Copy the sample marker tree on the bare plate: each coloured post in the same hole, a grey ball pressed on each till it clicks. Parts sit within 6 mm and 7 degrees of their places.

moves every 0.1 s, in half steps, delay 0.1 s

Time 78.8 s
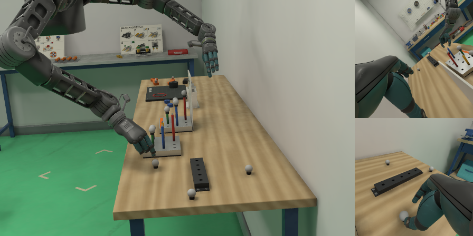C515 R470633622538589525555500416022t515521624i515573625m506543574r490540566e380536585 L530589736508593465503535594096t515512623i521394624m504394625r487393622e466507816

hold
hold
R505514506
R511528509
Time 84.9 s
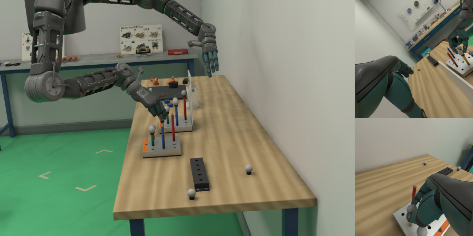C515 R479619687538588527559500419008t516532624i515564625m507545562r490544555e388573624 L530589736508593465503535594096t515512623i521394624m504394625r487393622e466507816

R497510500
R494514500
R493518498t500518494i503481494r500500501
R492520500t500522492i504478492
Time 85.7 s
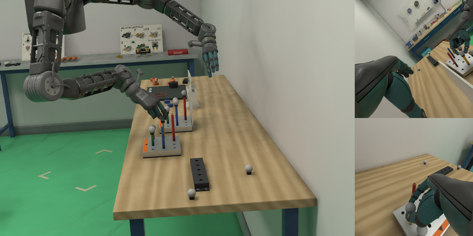C515 R478621687539588528559500419008t517532623i521564625m507545562r490544556e387573624 L530589736508593465503535594096t515512623i521394624m504394625r487393622e466507816

R500502500t503533485
R501496501
R503490500
R504486499499500501500
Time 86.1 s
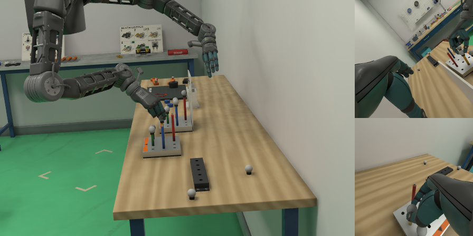C515 R479620687538588528559500419008t515532624i516563624m507545562r490544556e387573624 L530589736508593465503535594096t515512623i521394624m504394625r487393622e466507816

R503486500t504531486i505471487
R500490500t502524491i503478492m500500499r500500499e507498496
Rt501516495i502486496
Rt501515495
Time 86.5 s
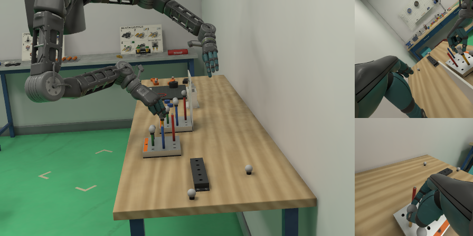C515 R479618687537589527559500419008t515532624i515564625m507545562r490544556e388573624 L530589736508593465503535594096t515512623i521394624m504394625r487393622e466507816

hold
Rm500500501
hold
hold
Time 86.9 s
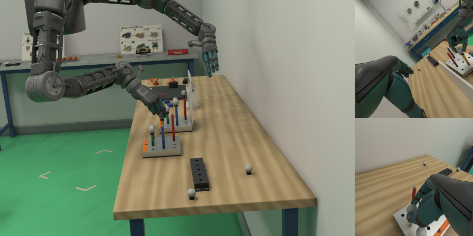C515 R479618687537589527559500419008t515532624i516564625m507545562r490544555e388573624 L530589736508593465503535594096t515512623i521394624m504394625r487393622e466507816

hold
R500502500
R500506500
R500512500
R500512500
R500510500
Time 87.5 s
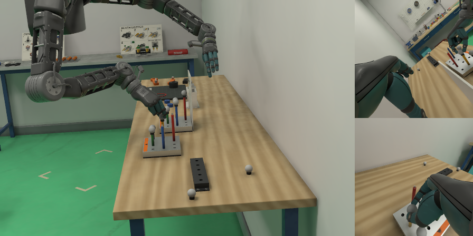C515 R479619687537589527559500419008t515532624i516564625m507545562r490544555e388573624 L530589736508593465503535594096t515512623i521394624m504394625r487393622e466507816

hold
hold
hold
R499502501500502500500t500507498i501492498
R499502501500504500500t501500500i500499500
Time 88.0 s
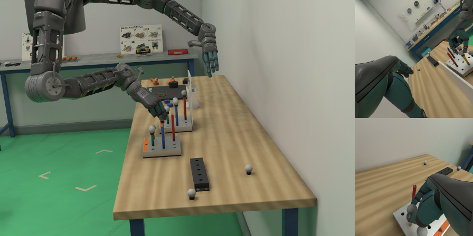C515 R479620687537589527559500419008t515532624i516564625m507545562r490544555e388573624 L530589736508593465503535594096t515512623i521394624m504394625r487393622e466507816

R499502501500506500500t500498500i500502500
R500500500500506500500t500496500i500504500
R500500500500506500500t500493500i500507500m500499503r500499503
R500498500500506500500t500492500i500507500m500499506r500497506
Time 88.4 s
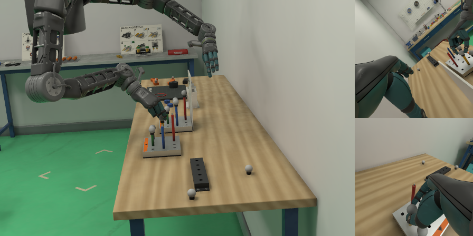C515 R479620687539589526556500417014t515528624i515568625m507545563r490543555e388573625 L530589736508593465503535594096t515512623i521394624m504394625r487393622e466507816

R497482497i500503500r500498507
R495464488500502500500m500500506r500498506
R507458458t500499501m500500506r500499505
R521466426501502499500m500499505e503474442
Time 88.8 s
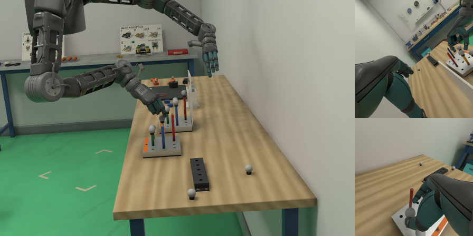C515 R478615686539589525553500416022t515521624i515572625m507544570r490540563e387573626 L530589736508593465503535594096t515512623i521394624m504394625r487393622e466507816

R537478399500502497500r500500502e507466428
R542490392500504497500e507460428
R545498393500504497500e507458434
R545500393502504496500e506456437
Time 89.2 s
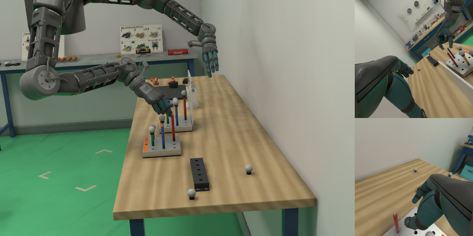C515 R485612666541588525552500414022t515521625i515572625m507543574r490540566e387567613 L530589736508593465503535594096t515512623i521394624m504394625r487393622e466507816

R546502391502504496500e505458441
R548504393503504497500e506458448
R552506397503504497500e513462458
R557510400502504496500e518470467
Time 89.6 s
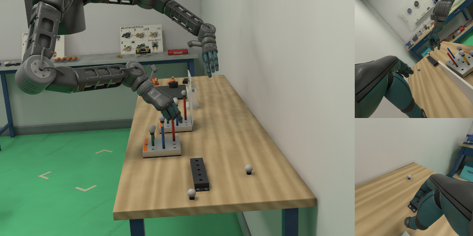C515 R495612645543586525550500413022t515521625i515572625m507543574r490540566e389559601 L530589736508593465503535594096t515512623i521394624m504394625r487393622e466507816

R563518406500504497500e523482478
R570522410502504496500e531492490
R576526418502504496500e538500500
R581532422502504496500e546508509
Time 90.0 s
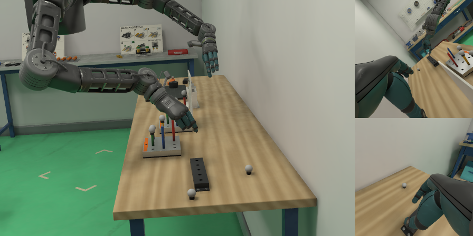C515 R508615626546585525547500412022t515521625i515572625m507543574r490540566e393554596 L530589736508593465503535594096t515512623i521394624m504394625r487393622e466507816

R582536426500504497500e552514515
R583536428500504497500e556516519
R583534428500504497500e562514522
R582536429502504496500
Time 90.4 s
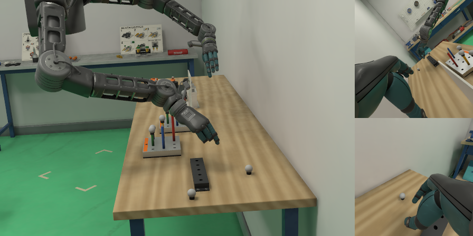C515 R525622611549584524545500411022t515521625i515572625m507543574r490540566e403556599 L530589736508593465503535594096t515512623i521394624m504394625r487393622e466507816

R577538436
R571542447501504499500
R561540465
R544536483
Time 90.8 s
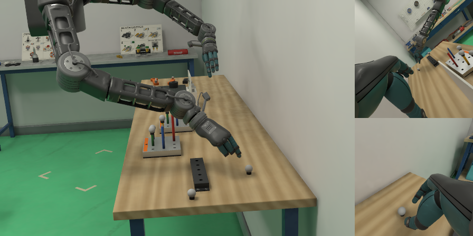C515 R540629598551583524543500410022t515521625i515572625m507543574r490540566e417559605 L530589736508593465503535594096t515512623i521394624m504394625r487393622e466507816

R523522495
hold
hold
hold
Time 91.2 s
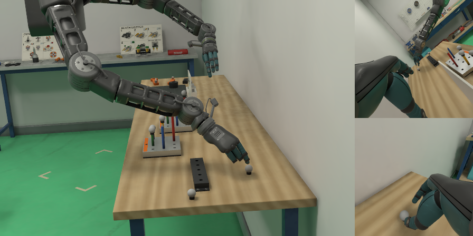C515 R544633597551583524543500409022t515521625i515572625m507543574r490540566e424560610 L530589736508593465503535594096t515512623i521394624m504394625r487393622e466507816

hold
R507512504
R514526506
R521534511
R521532511
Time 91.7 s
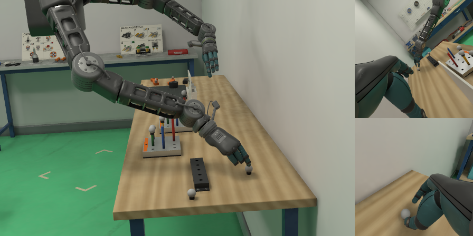C515 R546636598551583524542500409022t515521625i515572625m507543574r490540566e426561612 L530589736508593465503535594096t515512623i521394624m504394625r487393622e466507816

R518528508
R514522506
R507512504
R503504503
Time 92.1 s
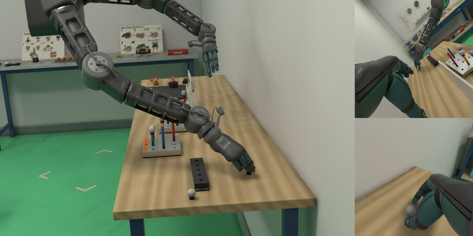C515 R549641599551583524542500409022t515521625i515572625m507543574r490540566e433561618 L530589736508593465503535594096t515512623i521394624m504394625r487393622e466507816

hold
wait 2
Rt500506500i500496500
hold
Rt500506500i500496500
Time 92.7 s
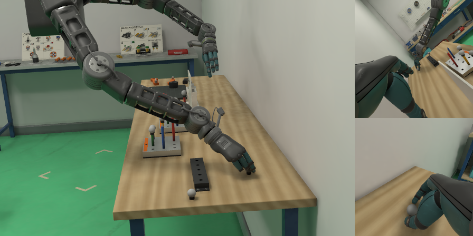C515 R549642599551583524542500409018t515524625i516570625m507543574r490540566e434561619 L530589736508593465503535594096t515512623i521394624m504394625r487393622e466507816

Rt500506500i500496500
Rt500505500i500496500
Rt500505500i500496500
Rt500506498i500494499
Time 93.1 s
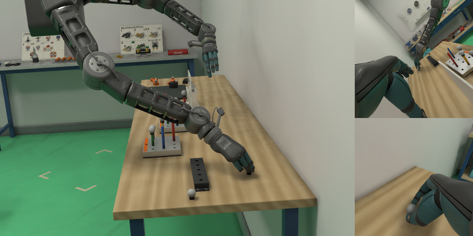C515 R549642599551583524542500409010t515530625i516567626m507543574r490540566e434561619 L530589736508593465503535594096t515512623i521394624m504394625r487393622e466507816

Rt502520493i503481494m500500498r500500498
Rt503532485i505469486m500500497r500500497
Rt504535483i506465482m500500497
R499490501t505535483i506464482m500500497r500500497
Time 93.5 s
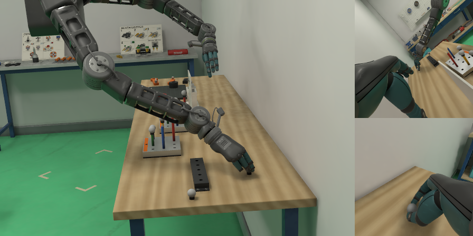C515 R549642599551583524542500409006t515533624i517565625m507543572r490540563e434561619 L530589736508593465503535594096t515512623i521394624m504394625r487393622e466507816

R493474504t505534484m500500497r500500497
R475458518501496499500t504528488i504471487m500500497e451498456
R450452541501492499500t504520493i504479493m500500497r500500497e423498444
R427454560500490500500t504518494i503482494m500500497e409498443
